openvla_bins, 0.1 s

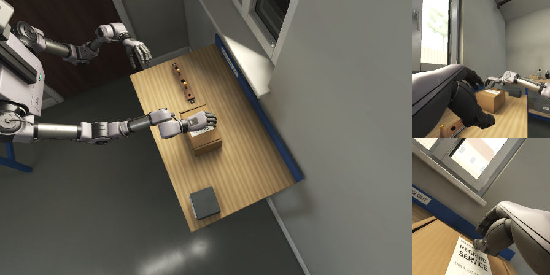R 20 -85 1202, 63 6 77, 70 -48 -53, 14, tips 15 32 124, 22 61 125, 5 61 126, -12 62 122, -31 63 109. L -336 -368 1244, 26 94 22, -77 7 64, 68, tips 15 -6 124, 24 -88 126, 5 -88 125, -14 -88 122, -36 -86 109. Base. Camera 2026, -3 -36 -93

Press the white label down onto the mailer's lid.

121 131 128 128 128 128 38 128 128 128 128 128 128 128 128 128 128 128 128 128 128 128 128 128 128 128 128 128 179 128 128 128 128 128 128 128 128 128 128 128 128 128 128 128 128 128 128
